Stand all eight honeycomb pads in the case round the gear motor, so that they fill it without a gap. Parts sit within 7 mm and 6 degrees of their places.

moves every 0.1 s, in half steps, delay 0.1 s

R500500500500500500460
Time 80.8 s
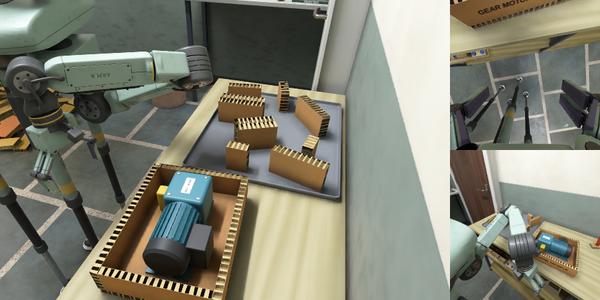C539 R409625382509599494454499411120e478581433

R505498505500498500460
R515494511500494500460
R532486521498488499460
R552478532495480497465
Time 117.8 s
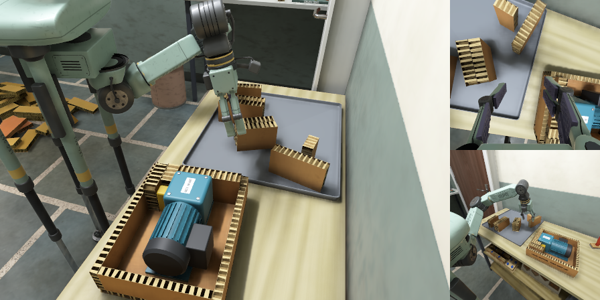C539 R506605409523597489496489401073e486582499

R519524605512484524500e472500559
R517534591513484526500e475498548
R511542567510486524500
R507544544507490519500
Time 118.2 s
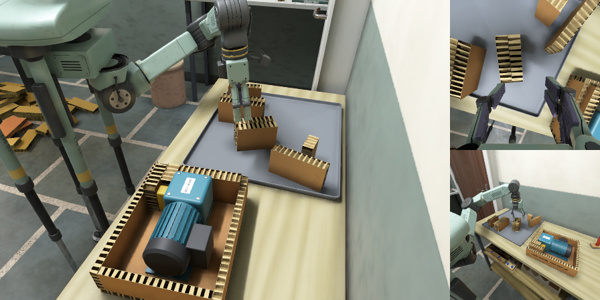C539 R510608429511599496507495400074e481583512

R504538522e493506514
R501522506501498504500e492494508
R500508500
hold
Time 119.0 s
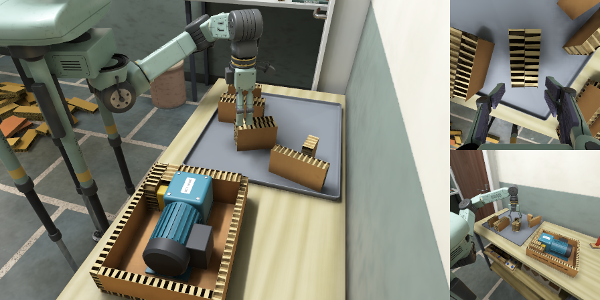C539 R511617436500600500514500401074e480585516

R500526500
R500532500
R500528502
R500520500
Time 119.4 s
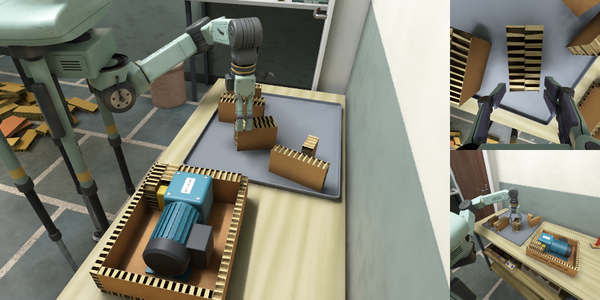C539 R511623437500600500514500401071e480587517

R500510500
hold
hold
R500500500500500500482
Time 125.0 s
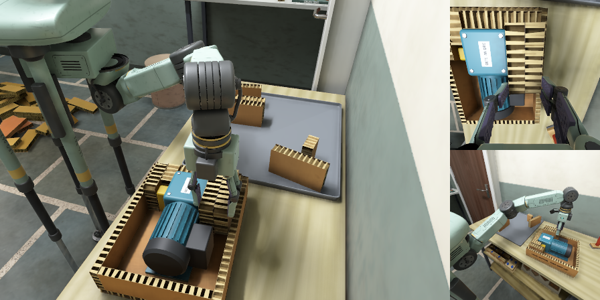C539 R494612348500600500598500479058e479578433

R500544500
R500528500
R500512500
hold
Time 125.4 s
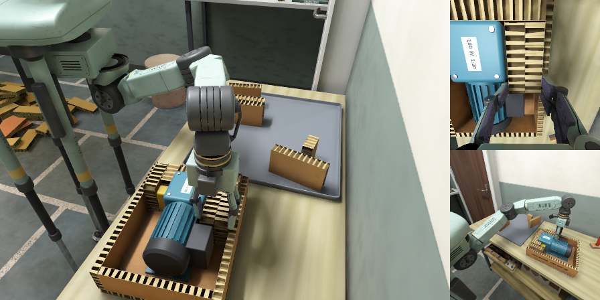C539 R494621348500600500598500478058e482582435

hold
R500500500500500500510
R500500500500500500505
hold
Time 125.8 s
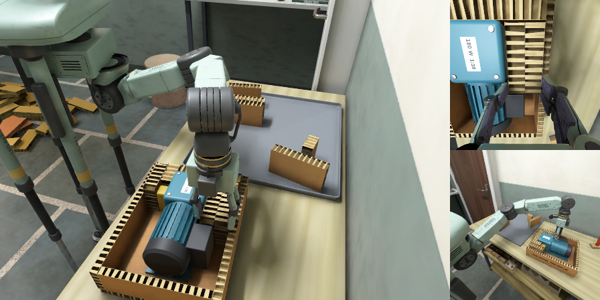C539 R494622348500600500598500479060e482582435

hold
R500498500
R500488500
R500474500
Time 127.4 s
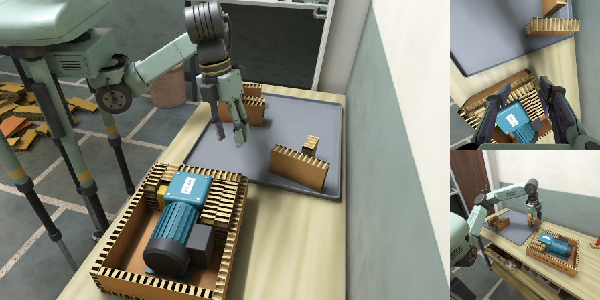C539 R503603393522596484575473440053e486575484

R524500620509530485500e482530606
R524502620514530488496e479530594
R524502620518530491500e474528585
R524502620521530493497e470526578
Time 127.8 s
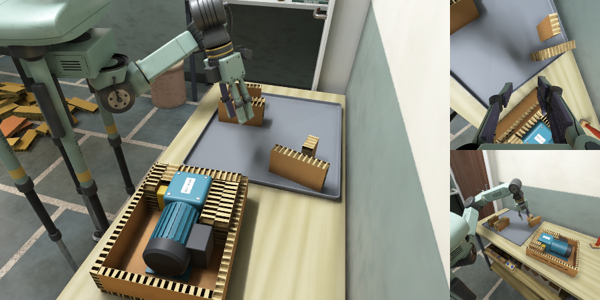C539 R508603417528595484557470423046e483581506

R522502616521530495500e458512577
R522502618520530497500e448504577
R523504620520530499500e436492574
R524504620521528501500e435494568
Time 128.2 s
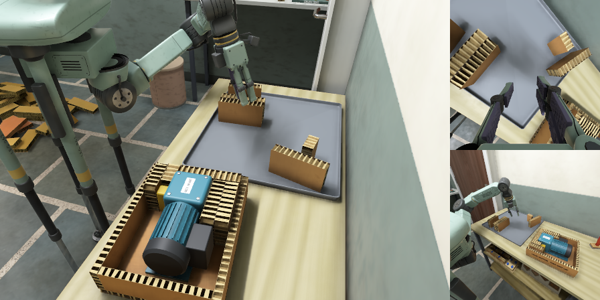C539 R512603441529595491538480410044e474585523

R522506618521530501500e442504562
R521508614516530500500e438504557
R523510614514530498500e434510558
R522512616512530499500e427504554
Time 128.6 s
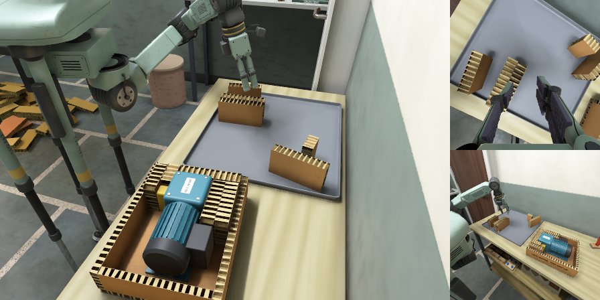C539 R517605465528596497518491402044e461585537

R522516616510532498500e435522552
R522522610507532496500e436524547
R520532596507528494500e440524540
R516536578507524494500e451526533
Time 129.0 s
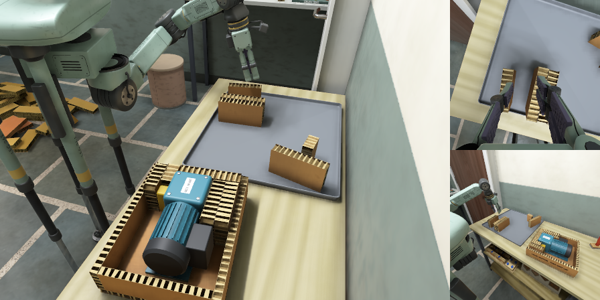C539 R522608489529596496496497400044e448589547

R509536549505516497500
R504526522501508498500
R501516506
hold
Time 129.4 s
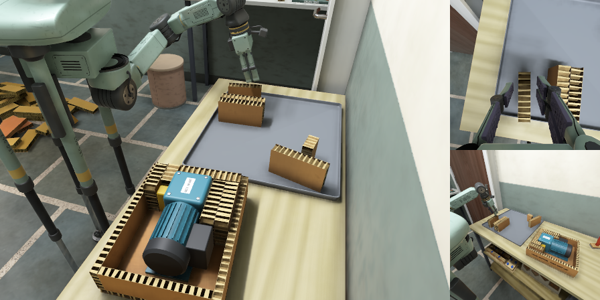C539 R523615498531595495485499401044e441594552

R500500500502500500500
hold
R500500500
R500506500
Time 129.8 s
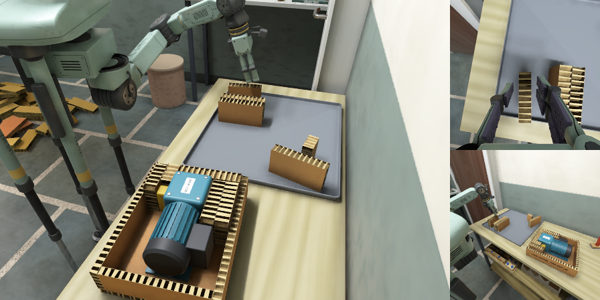C539 R523615498531595496485500401044e440594553

R500512500500500500497
R500520500
R500528500
R500532500
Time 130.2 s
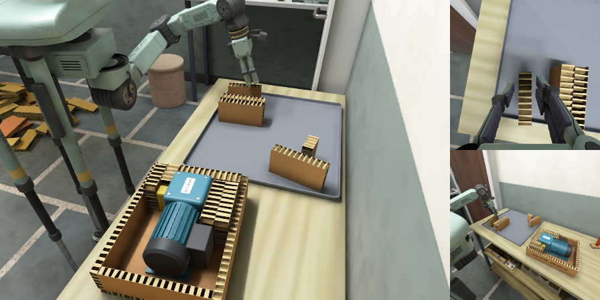C539 R523618498531595496485500401041e440596553

R500530500
R500524500
R500516500
R500508500
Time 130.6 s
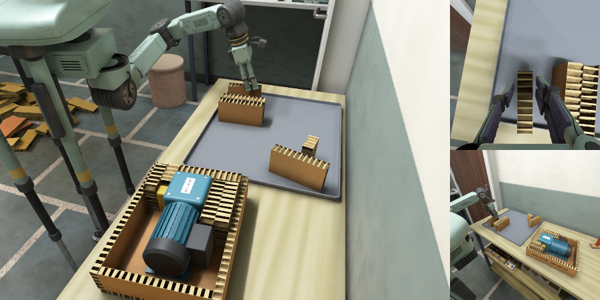C539 R523623498532595496485500401041e439599554

hold
hold
R500500500500500500482
hold
hold
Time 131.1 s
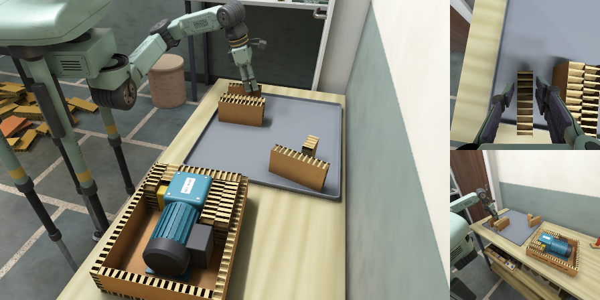C539 R523624498531595496485500401039e439599554

hold
hold
hold
R500494500
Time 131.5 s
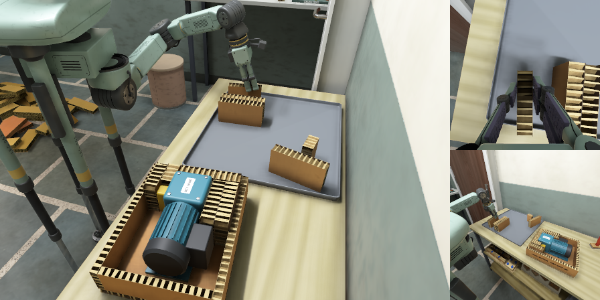C539 R523624498532595496485500401028e439599554

R500484500
R500464498500504502500
R499442494501512504500
R498424484503518503500
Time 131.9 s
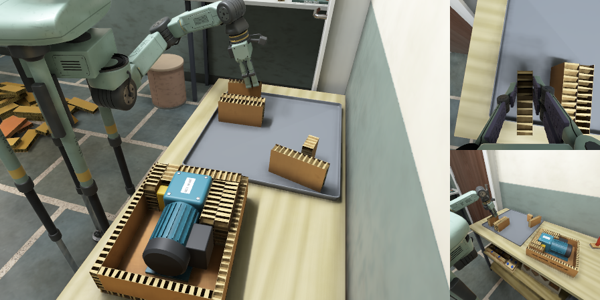C539 R523619498531595495484500401028e440597554

R495408466507522502500
R490410445509524502500
R487424425509526502500
R485442409509528502500
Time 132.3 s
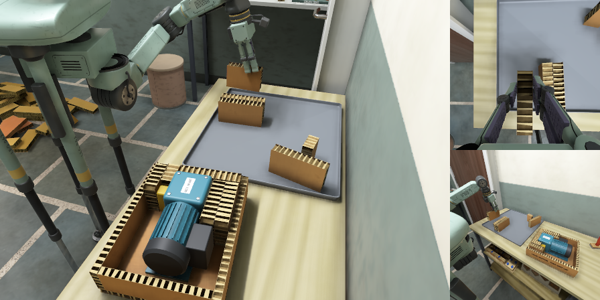C539 R522602489528596495468504405028e445587548

R482460397508528500500
R480476391506526499500
R482488389505526497500
R481496387503528497500e549482450
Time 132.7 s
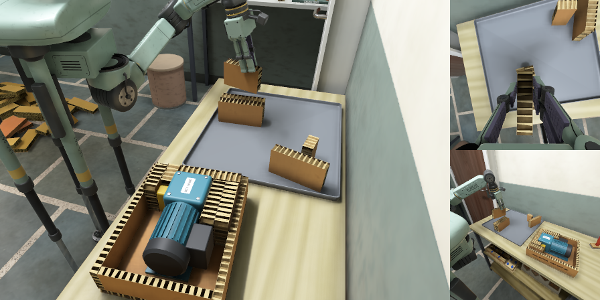C539 R518594469527596495451509414028e454578538

R481500387503528495500e549486448
R481500387501528496500
R481500387501528496500
R480500390501528496500e546488439
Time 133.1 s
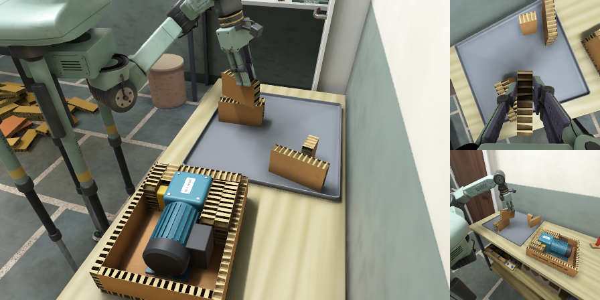C539 R515594448529596493437513424028e463573527

R479500388499528496500e562508428
R481500385498528499500e563514422
R482500389498526500500e550504421
R482500389500526498500
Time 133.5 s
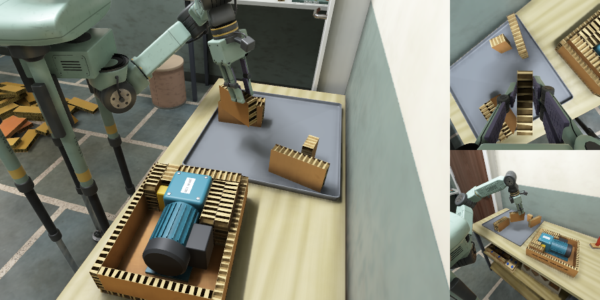C539 R511594425528595487423515438028e475573513

R480498390500528498500e542506415
R480500390498528500500e546522406
R481502387499528502500e537518404
R481502387499528502500e523506405
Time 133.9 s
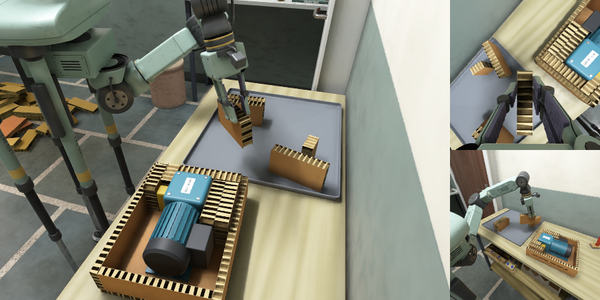C539 R506594399525595481411514456028e484574494

R479498388497528503500
R479500386498530507500
R480502390498530507500
R480502390498528507500
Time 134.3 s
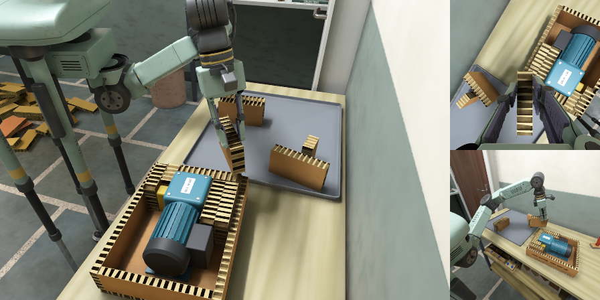C539 R502594375516596477404510475028e487575473

R480502390498528509500
R480502390496528509500
R480502390496528507500
R479502388496530507500
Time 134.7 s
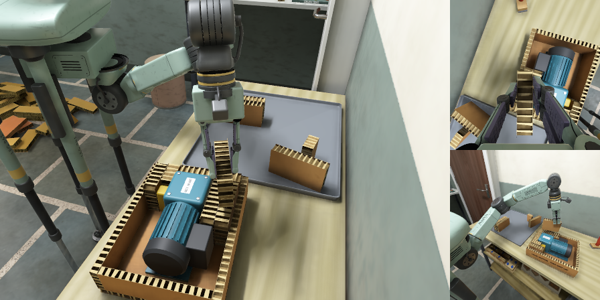C539 R498595353505596473400504495028e485577452

R481504387495530505500
R484506397493526504500
R487506408492522502500
R490508428494516501500
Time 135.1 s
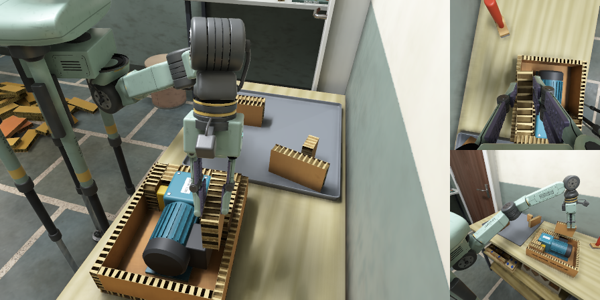C539 R494596331495595471401499515028e476579428

R495508456498510499500
R498506478
hold
hold
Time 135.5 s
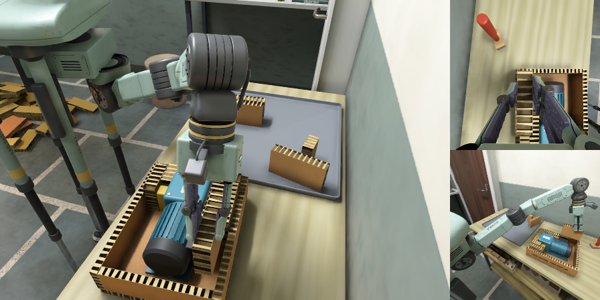C539 R492597322493595470402500521028e468580416

hold
hold
R500506500498500500500
R500514500
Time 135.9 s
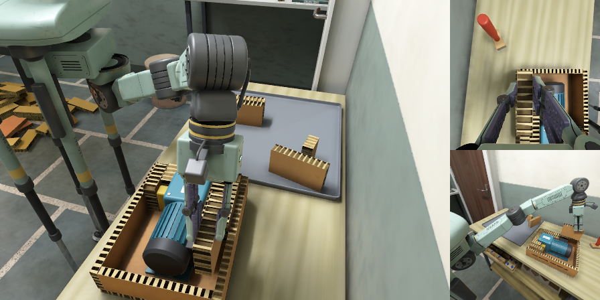C539 R492597322493595469402500521028e468580416

R502524500
R500530500500500500500
R500538502
R501544504
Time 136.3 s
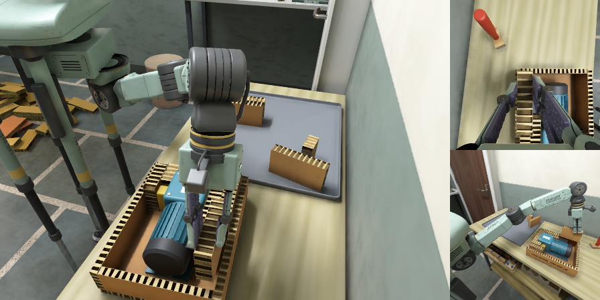C539 R492602322494595469402500521028e472582419

R503552503
R500558500
R500564500
R500560500
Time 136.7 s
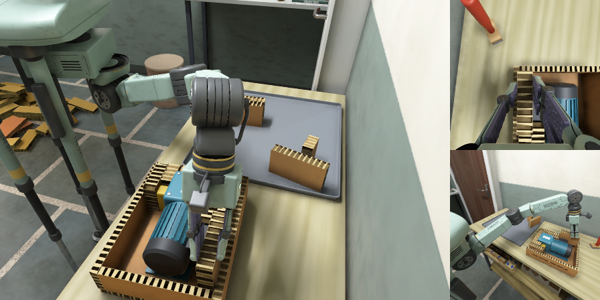C539 R492613322494595469402500521028e478587423

R502544500
R500528500
R500512500
R500504500
